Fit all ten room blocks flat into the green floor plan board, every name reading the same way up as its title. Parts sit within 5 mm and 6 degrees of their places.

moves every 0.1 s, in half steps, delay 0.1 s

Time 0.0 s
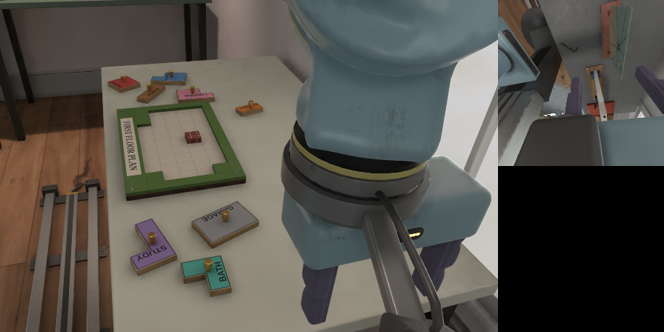C535 R514557292500600500596500529072e437482276

hold
B502500500
B507500500
B514500500
B522500500
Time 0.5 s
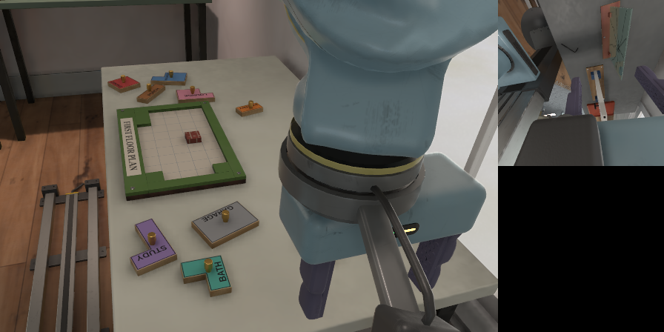C535 R513557294500600500596500529072e437482277

B529500500
B535500500
B541500499
B547500499
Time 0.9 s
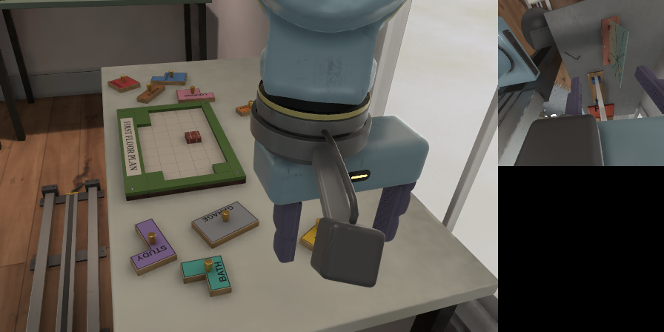C535 R509557307500600500596500529072e433482288

B552500500
B556500500
B560500499
B563500499
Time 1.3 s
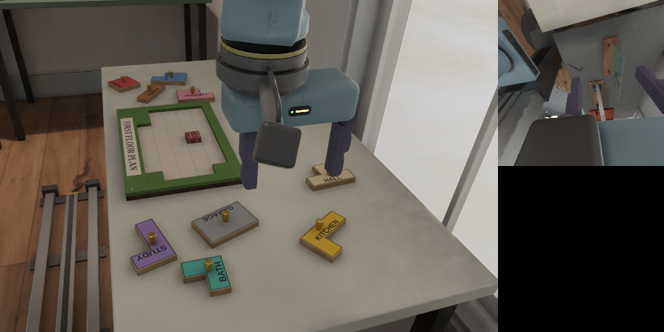C535 R502557329500600500596500529072e427482310

B565500500
B568501500
B569501499
B569500499
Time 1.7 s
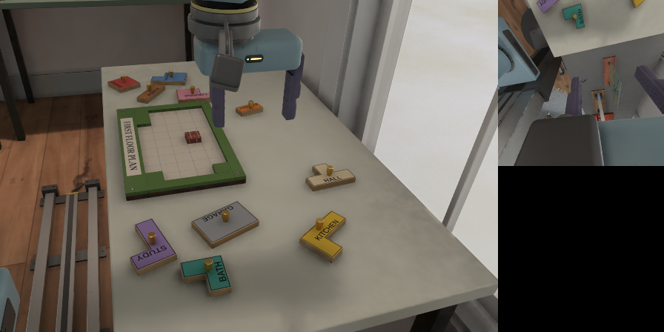C535 R493557357500600500596500529072e418482337

B568500500
B568500500
B566500499
B562501499
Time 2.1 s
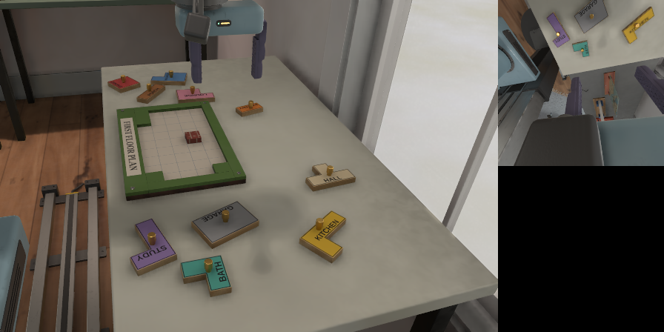C535 R485557386501600500596500529072e409482366

B559501500
B555500500
B550500500
B546500499
